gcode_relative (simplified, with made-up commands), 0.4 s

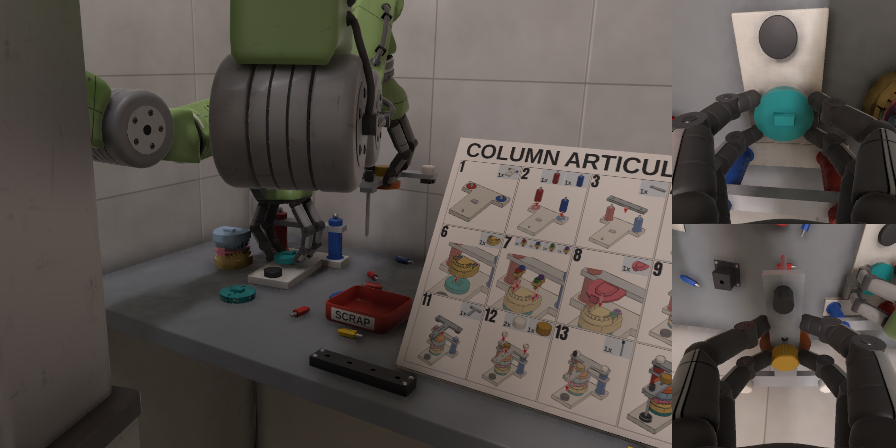R 576 -162 191, 26 -4 -97, 13 99 0, 22, tips 18 -18 146, 18 20 146, -18 19 146, -18 -18 146. L 609 0 37, -2 -9 -100, 19 98 -10, 40, tips 19 28 146, 18 -28 146, -18 -28 146, -18 28 146. Base. Camera -383 -356 364, 93 26 -25, 27 -96 1

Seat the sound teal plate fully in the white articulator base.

T1 G91 G1 X0.0 Y0.0 Z0.0 A0.0 B0.0 C0.0 S6.5
T2 G91 G1 X0.5 Y-2.9 Z3.5 A4.5 B-1.1 C2.9 S25.0
